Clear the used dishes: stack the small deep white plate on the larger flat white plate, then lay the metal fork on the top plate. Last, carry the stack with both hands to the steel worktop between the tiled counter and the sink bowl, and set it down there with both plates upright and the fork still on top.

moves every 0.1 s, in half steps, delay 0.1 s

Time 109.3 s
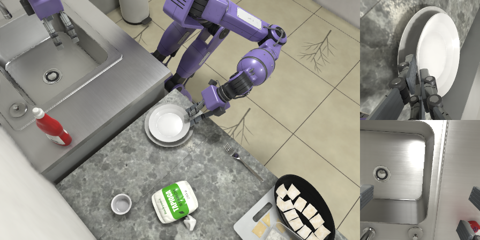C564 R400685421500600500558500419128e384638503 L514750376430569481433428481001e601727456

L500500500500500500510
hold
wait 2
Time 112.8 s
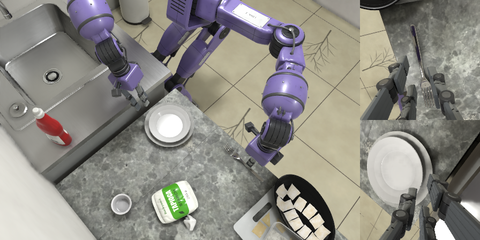C564 R469732383535592482419539543013e414646466 L570741327500600500428500431026e591679409

L499536498
L500544497
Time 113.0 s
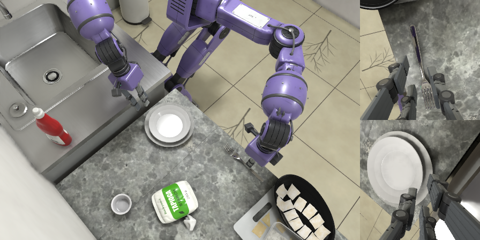C564 R469732383535592482419539543013e414646466 L570745327500600500428500431026e591680409

L502544499
L500538500
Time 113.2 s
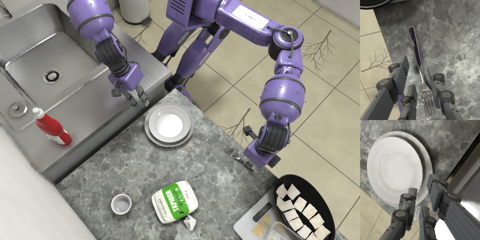C564 R469732383535592482418539543013e414646466 L570750327500600500428500431026e591682409

L500532500
L500526500
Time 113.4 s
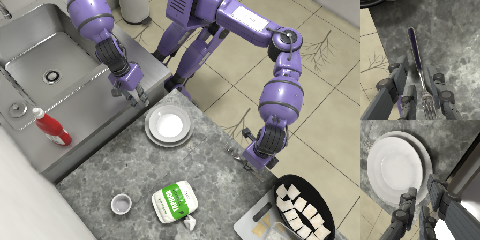C564 R469732383535592482418539543013e414646466 L570753327500600500428500431026e591683408

L501522502
L500514500e499496498
